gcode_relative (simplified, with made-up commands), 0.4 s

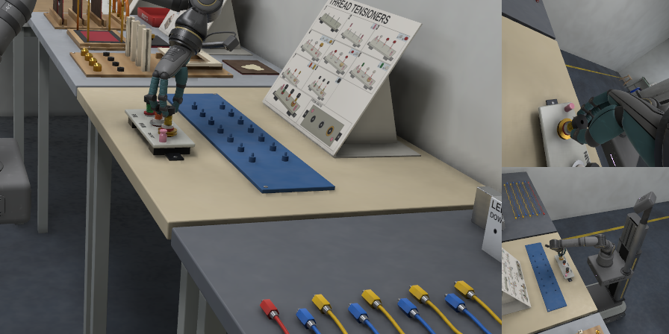R 427 -67 79, 0 1 -100, -83 -56 -1, 21, tips 13 22 105, 21 56 106, 4 54 105. Base. Camera 34 -1536 470, 34 89 -31, 94 -33 8

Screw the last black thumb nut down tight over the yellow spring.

G91 G1 X-1.1 Y-0.7 Z0.5 A-0.2 B-0.3 C43.8 S26.4
M100 (thumb) 0.0 -1.4 -1.0
M100 (index) -0.8 3.9 -0.9
M100 (middle) -0.2 4.6 -0.6
